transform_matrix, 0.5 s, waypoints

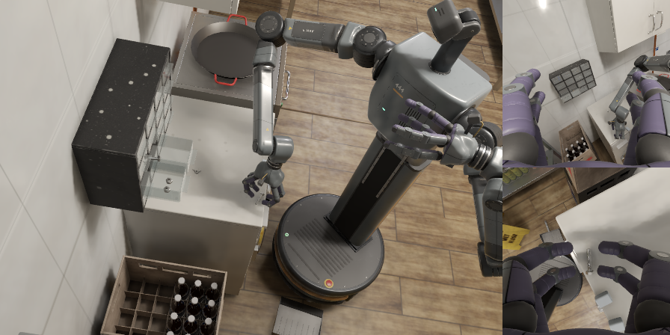R 475 -193 898, 29 11 -95, 35 -94 0, 37, tips 22 -28 156, 22 28 156, -22 27 156, -22 -27 156. L 406 108 1633, 38 -92 -7, -88 -33 -34, 151, tips 22 88 176, 22 -88 176, -22 -88 176, -22 88 176. Camera 1226 370 2448, -43 -37 -82, -78 62 13
right matrix: 0.893 0.347 0.286 0.475 0.331 -0.938 0.107 -0.193 0.305 -0.001 -0.952 0.898; gripper: 0.037; thumb: 0.022 -0.028 0.156; index: 0.022 0.028 0.156; middle: -0.022 0.027 0.156; ring: -0.022 -0.027 0.156
left matrix: -0.287 -0.880 0.378 0.406 -0.189 -0.334 -0.923 0.108 0.939 -0.336 -0.070 1.633; gripper: 0.151; thumb: 0.022 0.088 0.176; index: 0.022 -0.088 0.176; middle: -0.022 -0.088 0.176; ring: -0.022 0.088 0.176

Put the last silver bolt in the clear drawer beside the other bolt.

right matrix: 0.920 0.370 0.131 0.473 0.366 -0.929 0.052 -0.199 0.141 0.000 -0.990 0.877; gripper: 0.025; thumb: 0.022 -0.021 0.156; index: 0.022 0.023 0.156; middle: -0.022 0.022 0.156; ring: -0.022 -0.022 0.156
